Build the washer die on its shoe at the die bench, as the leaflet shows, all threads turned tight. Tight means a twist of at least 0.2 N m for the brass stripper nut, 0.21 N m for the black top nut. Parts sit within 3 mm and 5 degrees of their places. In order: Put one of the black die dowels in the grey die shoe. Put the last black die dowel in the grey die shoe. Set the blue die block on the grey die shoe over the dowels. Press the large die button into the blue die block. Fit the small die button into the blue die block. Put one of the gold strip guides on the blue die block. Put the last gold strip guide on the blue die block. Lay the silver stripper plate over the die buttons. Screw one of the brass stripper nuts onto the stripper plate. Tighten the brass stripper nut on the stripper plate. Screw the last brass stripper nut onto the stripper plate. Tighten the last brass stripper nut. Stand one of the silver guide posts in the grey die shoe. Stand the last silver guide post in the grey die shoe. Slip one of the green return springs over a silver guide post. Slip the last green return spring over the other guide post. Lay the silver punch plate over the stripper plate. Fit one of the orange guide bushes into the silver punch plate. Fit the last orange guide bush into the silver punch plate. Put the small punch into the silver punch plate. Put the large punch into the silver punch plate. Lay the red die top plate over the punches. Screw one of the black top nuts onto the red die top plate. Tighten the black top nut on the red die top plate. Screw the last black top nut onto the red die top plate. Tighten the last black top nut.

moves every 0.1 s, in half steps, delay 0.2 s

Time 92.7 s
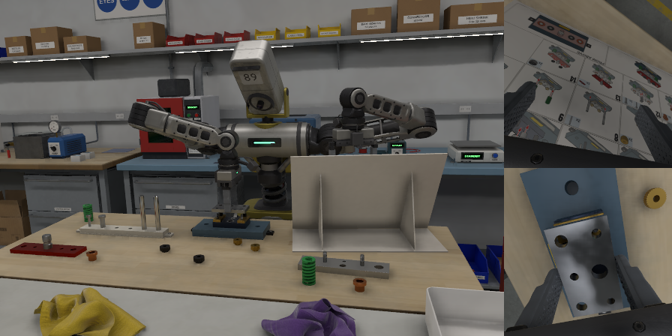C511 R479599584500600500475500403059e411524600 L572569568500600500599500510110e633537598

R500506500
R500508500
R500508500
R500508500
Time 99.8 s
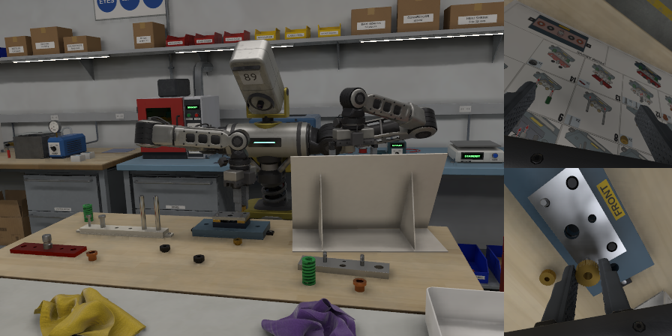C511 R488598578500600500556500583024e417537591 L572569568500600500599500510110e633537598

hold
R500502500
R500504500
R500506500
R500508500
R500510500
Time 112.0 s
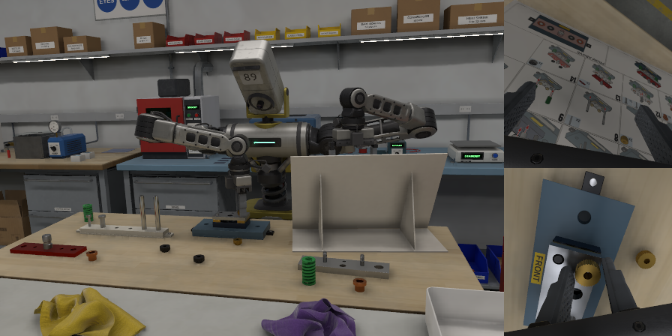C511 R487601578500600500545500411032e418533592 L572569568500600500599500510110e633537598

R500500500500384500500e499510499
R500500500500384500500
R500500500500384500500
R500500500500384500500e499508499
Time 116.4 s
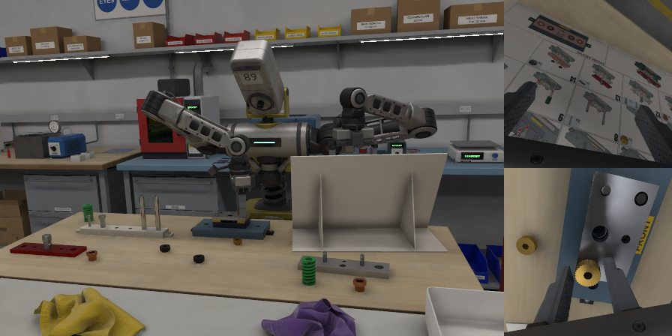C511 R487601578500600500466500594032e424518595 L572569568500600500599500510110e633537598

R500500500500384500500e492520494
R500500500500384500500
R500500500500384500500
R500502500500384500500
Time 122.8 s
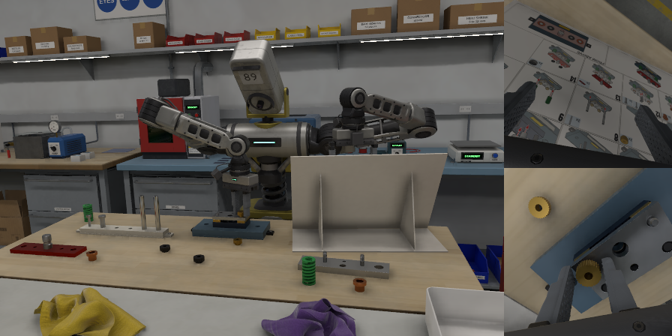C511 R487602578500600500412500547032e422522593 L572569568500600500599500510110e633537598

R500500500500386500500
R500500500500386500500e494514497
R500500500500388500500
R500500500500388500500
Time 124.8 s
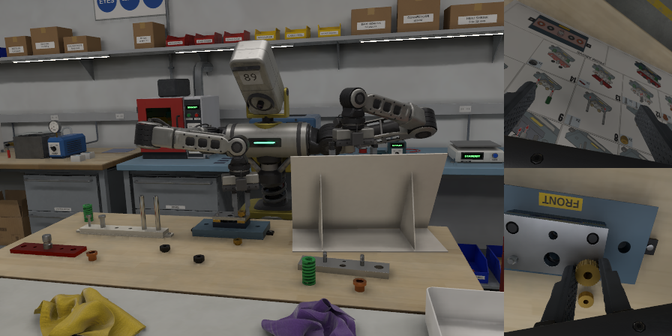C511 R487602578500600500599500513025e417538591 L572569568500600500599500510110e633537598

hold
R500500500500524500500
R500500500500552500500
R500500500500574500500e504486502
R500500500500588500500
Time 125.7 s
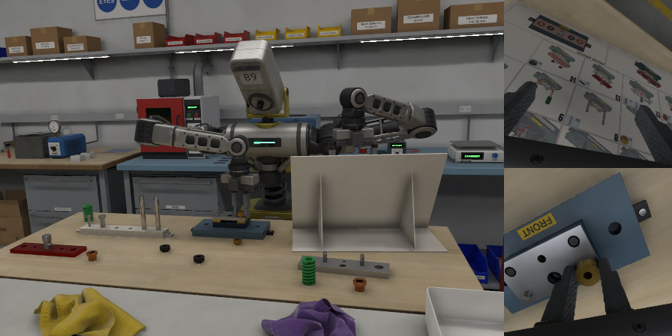C511 R487602578500600500579500439025e417535591 L572569568500600500599500510110e633537598

R500500500500596500500
R500500500500596500500
R500500500500596500500
R501500499500594500500e507484502
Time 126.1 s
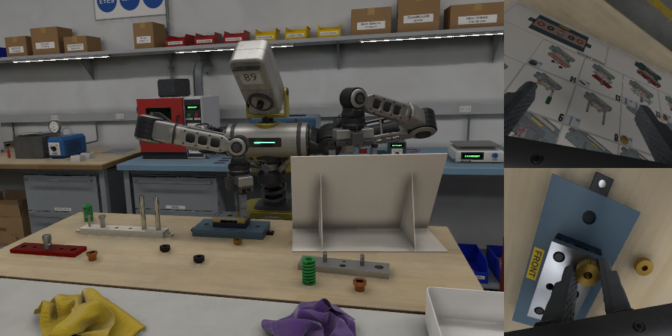C511 R487602578501600500519500402025e418532592 L572569568500600500599500510110e633537598

R501500499500586500500
R501500499500576500500
R501500499500554500500
R501500499500532500500
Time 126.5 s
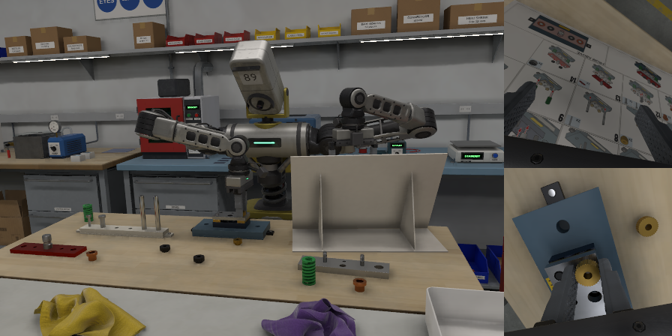C511 R487602578500600500453500412025e419529592 L572569568500600500599500510110e633537598

R501500499500520500500
R501500499500518500500
R501500499500520500500
R500500500500492500500
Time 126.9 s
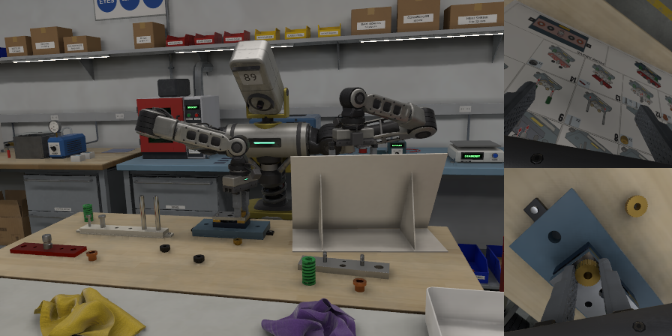C511 R487602578500600500433500426025e419529592 L572569568500600500599500510110e633537598

hold
hold
hold
hold
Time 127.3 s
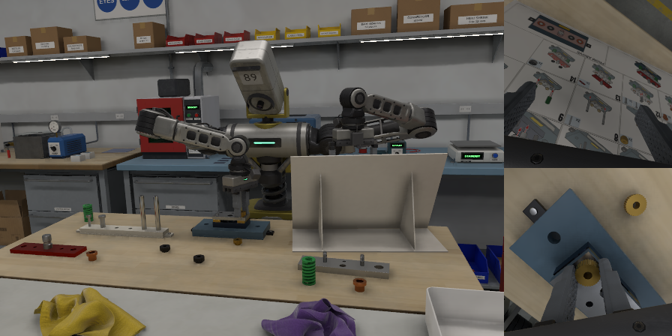C511 R487602578500600500434500425025e419529592 L572569568500600500599500510110e633537598

R500500500500514500500
R500500500500528500500
R500500500500532500500
R500500500500532500500
R500500500500532500500
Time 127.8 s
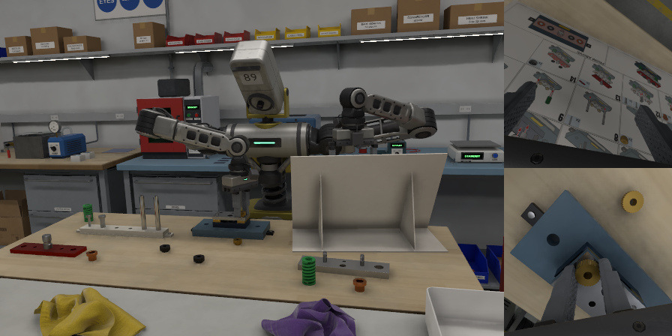C511 R487602578500600500425500434025e419529592 L572569568500600500599500510110e633537598

R500500500500532500500
R500500500500534500500
R500500500500532500500
R500500500500524500500
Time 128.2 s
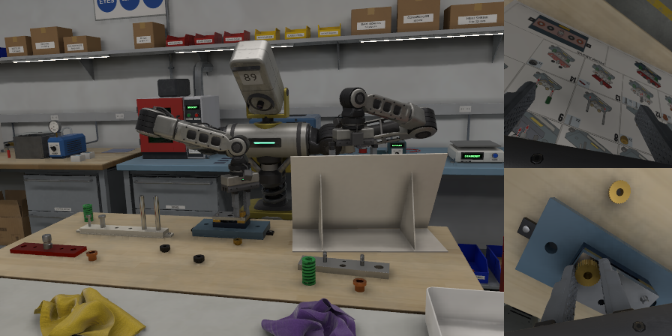C511 R487602578500600500411500454024e419528592 L572569568500600500599500510110e633537598

R500500500500498500500
hold
hold
hold
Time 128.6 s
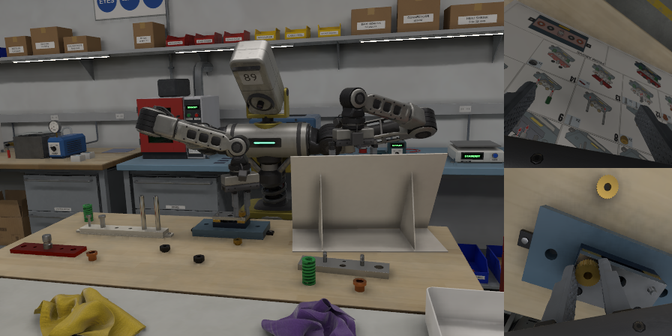C511 R487602578500600500408500462024e419528592 L572569568500600500599500510110e633537598

hold
R500500500500520500500
R500500500500538500500
R500500500500530500500
R500500500500512500510
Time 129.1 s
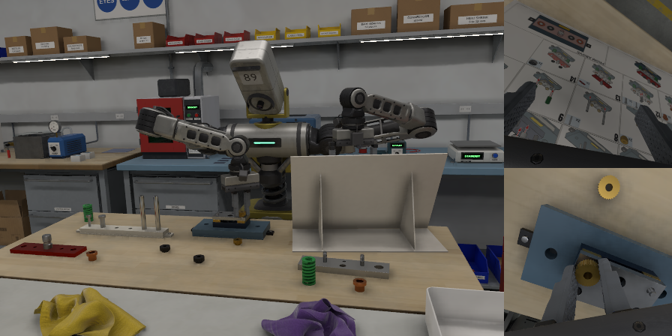C511 R487602578500600500404500470024e419528592 L572569568500600500599500510110e633537598

R500500500500504500507
R500498500
R500488500
R500476500
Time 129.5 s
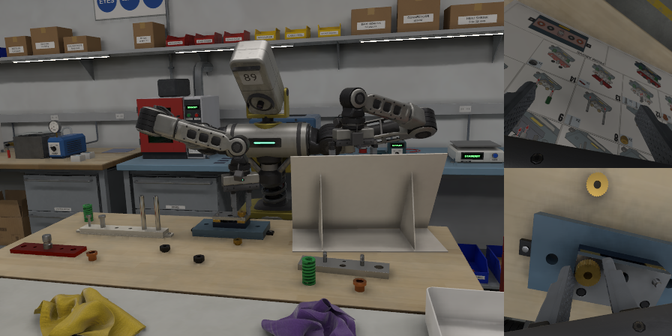C511 R487602578500600500402500479031e419527593 L572569568500600500599500510110e633537598

R500464500
R500460500
R499470493500492500500
R498488486500480500508
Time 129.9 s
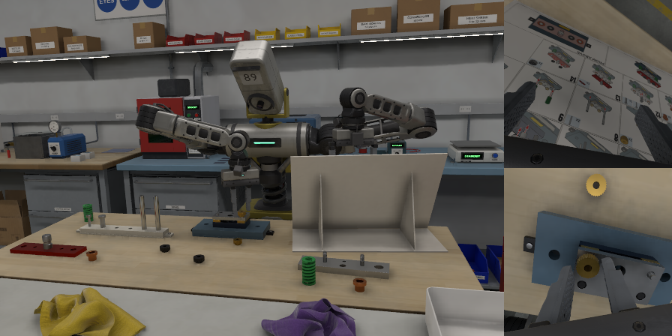C511 R487596578500600500402500479031e419524594 L572569568500600500599500510110e633537598

R497498473501458501500
R495500459501438501500
R494502449500424500500e502518490
R493506444500418500500
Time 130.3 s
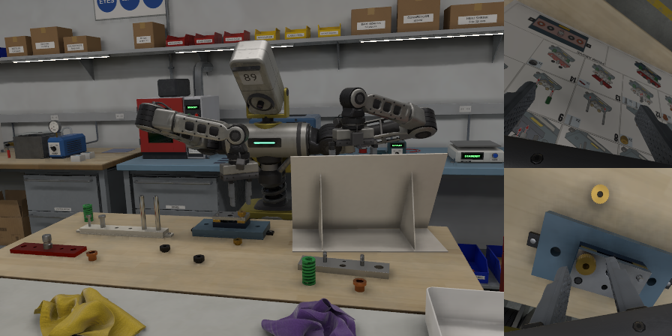C511 R487593574500600500410500457039e419526593 L572569568500600500599500510110e633537598

R493522444500416500500
R495540447500420500500
R496558457499438499500
R497564473499456499500
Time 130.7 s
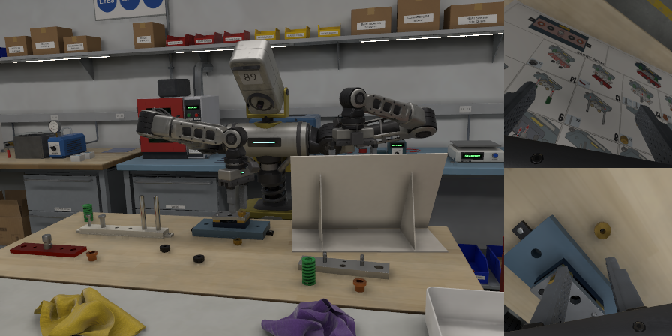C511 R485596562500600500451500413039e420533590 L572569568500600500599500510110e633537598

R496552487500476500500
R499532496
R500514500
hold
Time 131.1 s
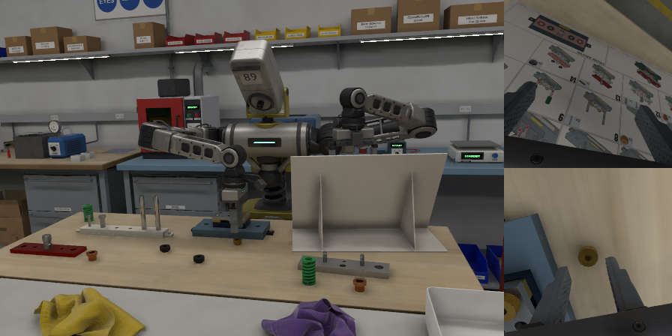C511 R484608556500600501477501403039e421540588 L572569568500600500599500510110e633537598

hold
R501514501
R503528500
R503532500
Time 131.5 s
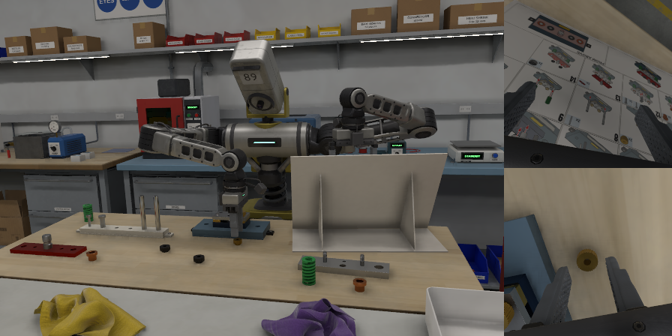C511 R484609556500600500476500403039e421541588 L572569568500600500599500510110e633537598

R500528500
R499520501
R500512500500500500461
hold
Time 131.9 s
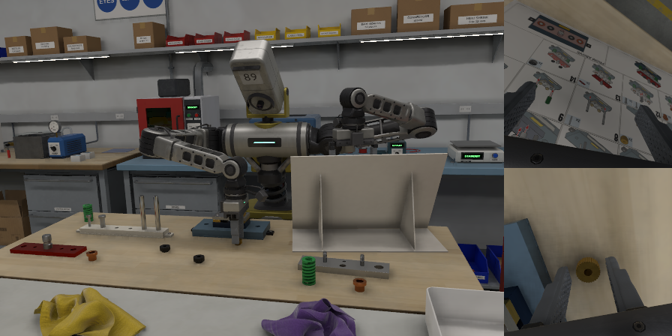C511 R484616557500600500476500403039e421544587 L572569568500600500599500510110e633537598

hold
R500500500
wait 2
R500498500
R500486500
R500470500
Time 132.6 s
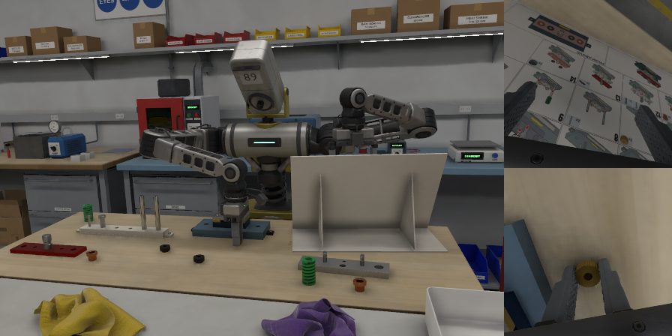C511 R485617557500600500476500403024e422544587 L572569568500600500599500510110e633537598

R499444501500498500500e498462507
R495424507500492500500e492454512
R488418519500474500500
R477428534500454500500
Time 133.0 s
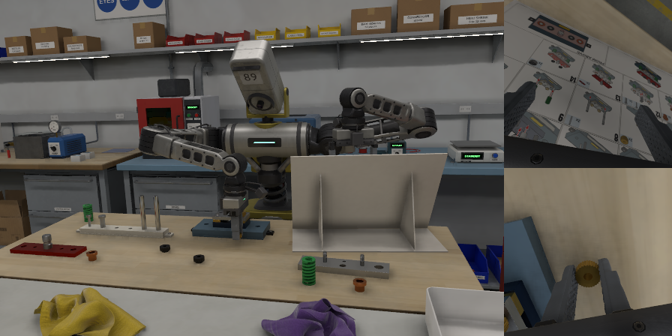C511 R484608557500600500478500403024e420538589 L572569568500600500599500510110e633537598

R468454548500434500500
R462478559500422500500
R459494562501416501500
R459500562501416501500
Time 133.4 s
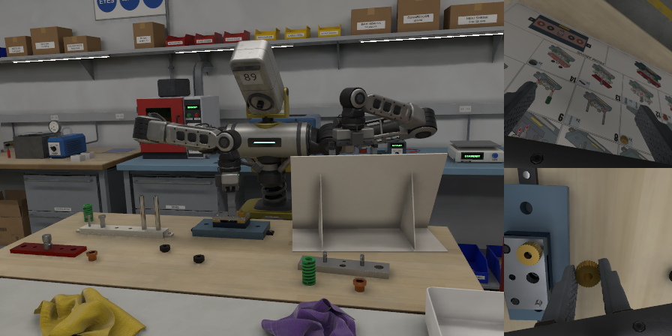C511 R479595566500600499518499402024e411534596 L572569568500600500599500510110e633537598

R462500556500420500500e454508542
R465500551500430500500e463504539
R476504536501450501500
R488510519501472501500
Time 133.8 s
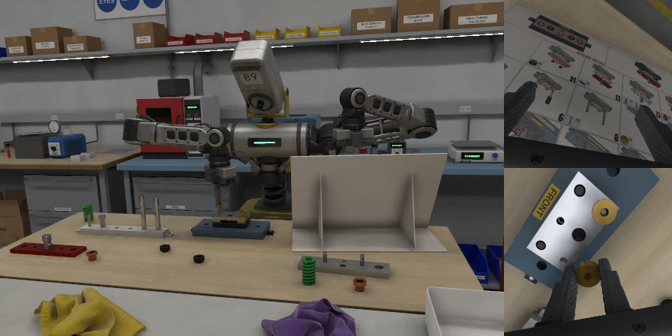C511 R471594579500600499571499430024e402536605 L572569568500600500599500510110e633537598

R495516507
R500520503501498499500
R501514501
R500504500500500500500
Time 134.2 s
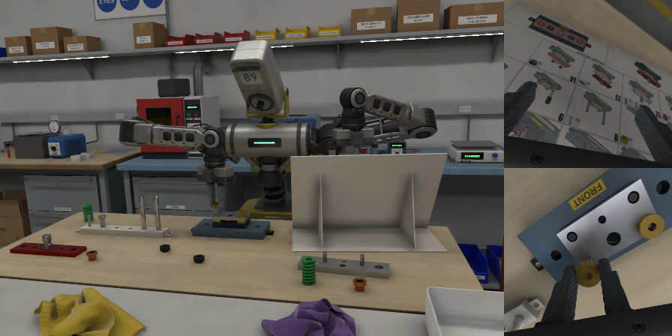C511 R468597583500600500583500444024e400538606 L572569568500600500599500510110e633537598

hold
hold
R501502499
R501504499
R500506500
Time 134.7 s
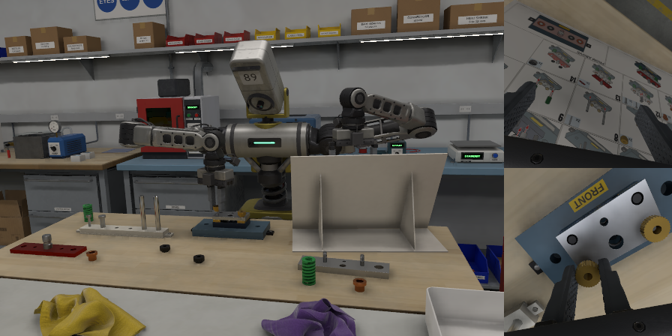C511 R468598583500600500583500444024e400538606 L572569568500600500599500510110e633537598

R500508500
R500510500
R500510500
R500508500
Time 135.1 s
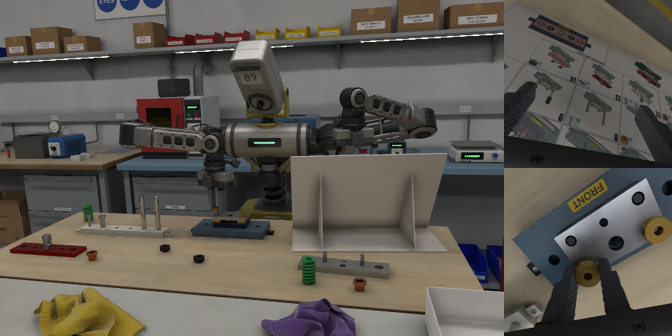C511 R468600583500600500583500444024e400539606 L572569568500600500599500510110e633537598

hold
hold
R501504499500526500500
R501504499500556500500
R501504499500582500500e499492501
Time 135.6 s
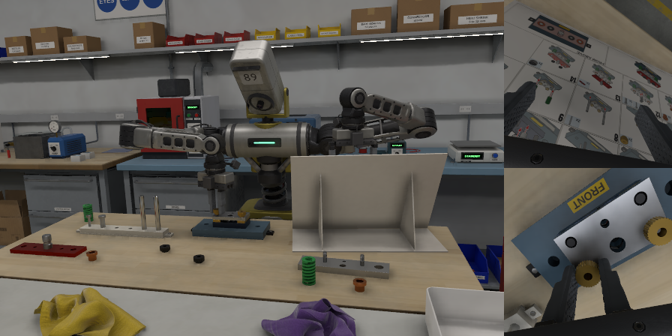C511 R468601583500600500582500442024e400540606 L572569568500600500599500510110e633537598

R500504500500600500500
R500504500500606500500
R500504500500608500500
R500504500500608500500e503490500
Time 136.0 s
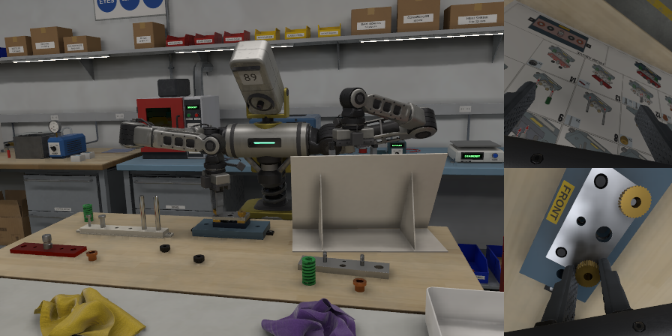C511 R468601583500600500531500405024e400538606 L572569568500600500599500510110e633537598

R500504500500608500500
R500504500500608500500
R500504500500608500500e503490500
R501504501500608500500
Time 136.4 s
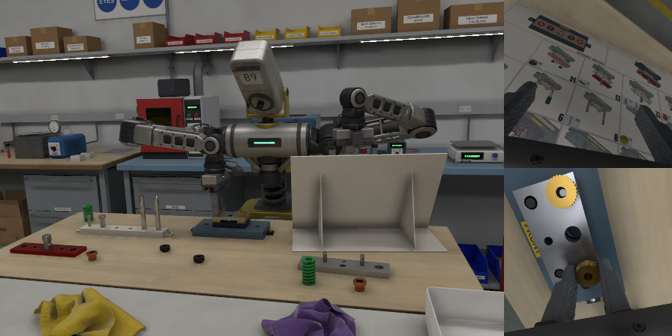C511 R468601583500600500452500412024e400537606 L572569568500600500599500510110e633537598

R501504501500608500500
R501504501500608500500
R501504501500610500500e503490500
R501504501500610500500
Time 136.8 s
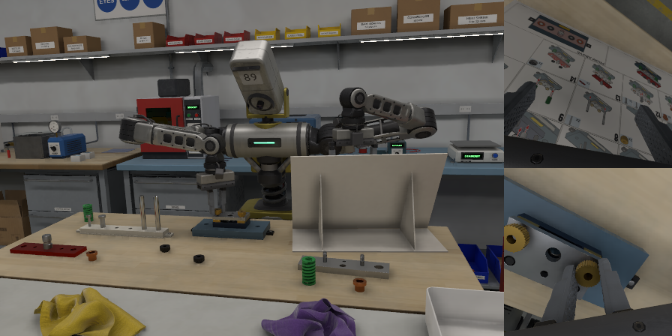C511 R468601583500600500403500474024e401535606 L572569568500600500599500510110e633537598

R501504501500608500500
R501504501500608500500e503488500
R501504501500608500500
R501504501500608500500
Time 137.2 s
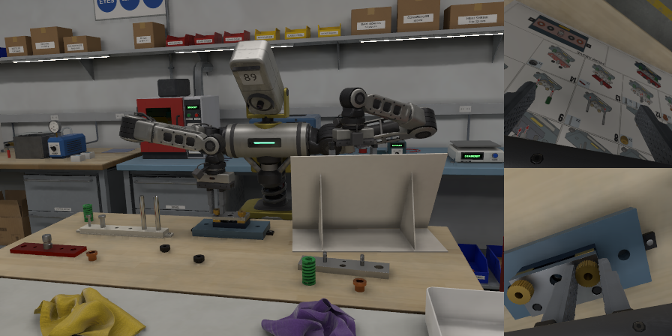C511 R468601583500600500415500552024e401532607 L572569568500600500599500510110e633537598

R503504500501604499500
R503504500500590500500e503488500
R503504500500570500500
R503504500501540499500
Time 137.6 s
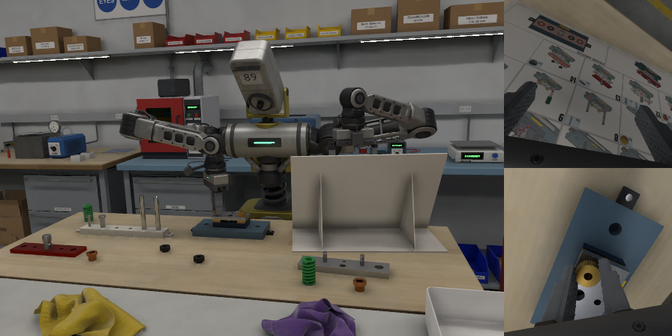C511 R468601583500600500476500597024e402530607 L572569568500600500599500510110e633537598

hold
hold
R503502500500472500510
R503500500500440500507
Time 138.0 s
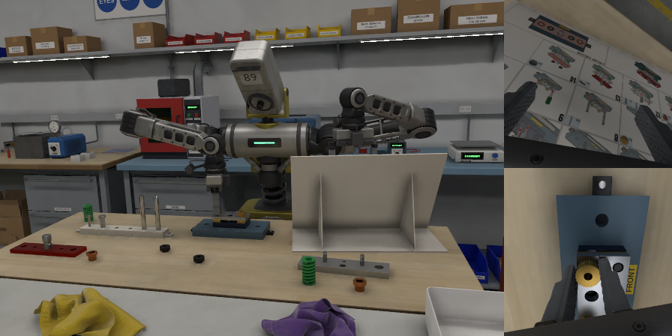C511 R468601583500600500501500600024e402530607 L572569568500600500599500510110e633537598

R500498500501412499500
R500498500501394499500e496508501
R500500500500388500500
R500500500500386500500
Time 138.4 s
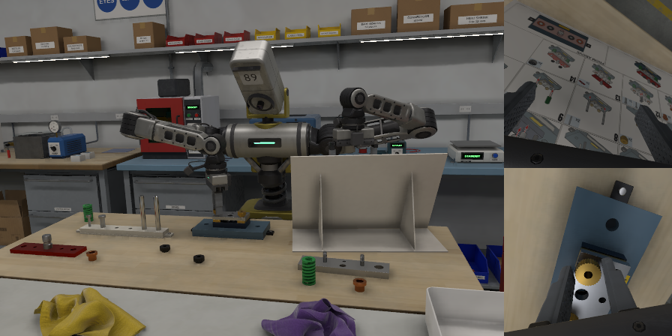C511 R468601583500600500452500588031e402532607 L572569568500600500599500510110e633537598

R500500500500384500500e496512498
R499500499500384500500
R500500500500384500500e497506500
R500500500500386500500
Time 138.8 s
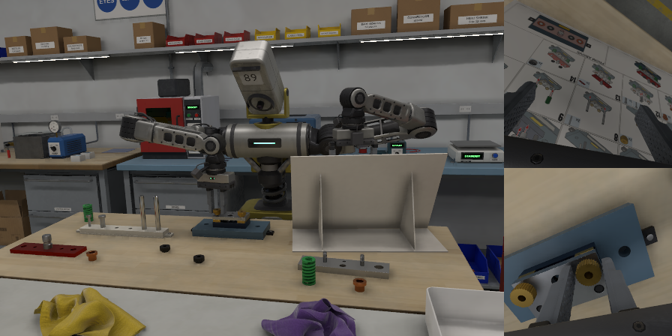C511 R468601583500600500402500520031e401534606 L572569568500600500599500510110e633537598

R500500500500386500500
R500500500500384500500e497508500
R500500500501384499500
R500500500500386500500
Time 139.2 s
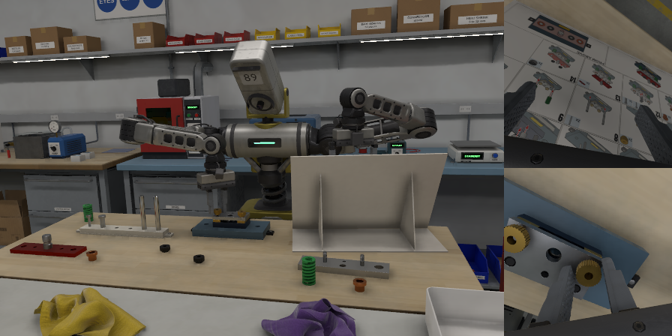C511 R468601583500600500422500438031e401536606 L572569568500600500599500510110e633537598

R500502500500386500500e497506500
R500500500500384500500
R500500500500384500500
R500500500500386500500
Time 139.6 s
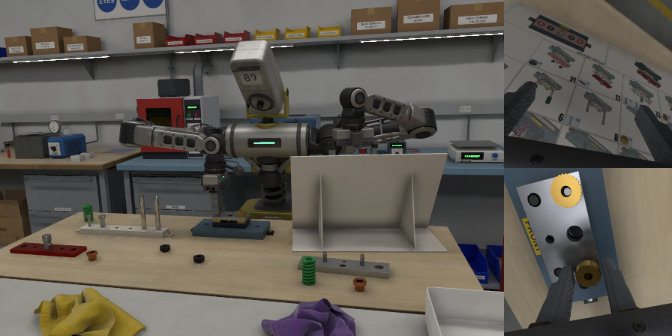C511 R468601583500600500498500400031e400538606 L572569568500600500599500510110e633537598

R500500500500386500500e500502500
R500500500500384500500
R500500500500384500500
R500502500500386500500
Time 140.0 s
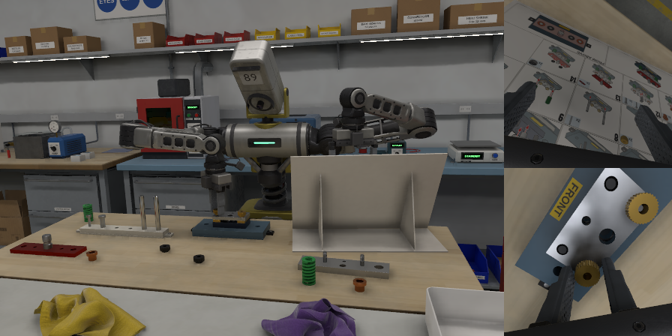C511 R468601583500600500575500434031e400539606 L572569568500600500599500510110e633537598

R500500500500386500500e501504499
R500500500501384501500
R500500500500384500500
R500500500500388500500
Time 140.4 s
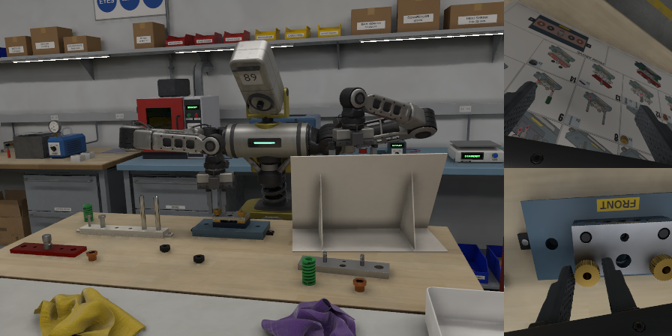C511 R468601583500600500599500515031e400541606 L572569568500600500599500510110e633537598

R500500500500404500500e501502499
R500500500500432500469
R500500500500488500500
R500500500500544500500
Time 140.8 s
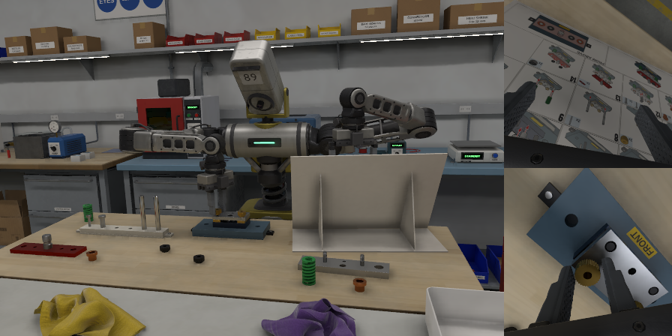C511 R468601583500600500561500580031e400543606 L572569568500600500599500510110e633537598

R500500500500586500500
R500500500500608500500e503492500
R500500500500614500500
R501500501500614500500
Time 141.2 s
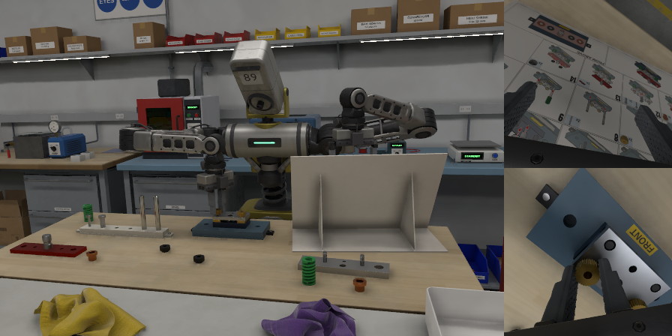C511 R468601583500600500587500550024e400542606 L572569568500600500599500510110e633537598

R501500501500616500500e503488500
R501500501500616500500
R501500501500616500500
R501500501500616500500
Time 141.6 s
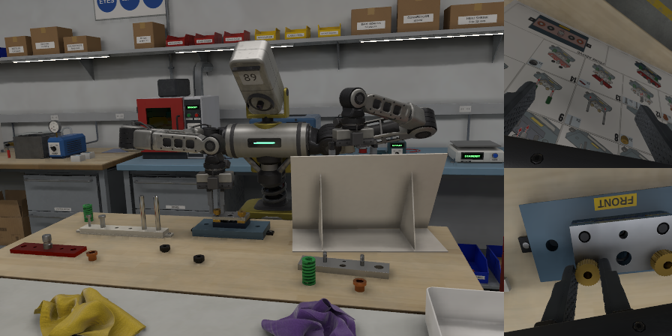C511 R468601583500600500594500466024e400540606 L572569568500600500599500510110e633537598

R501500501500616500500e503488500
R503500500500616500500
R503500500500616500500
R503500500500616500500e500490500
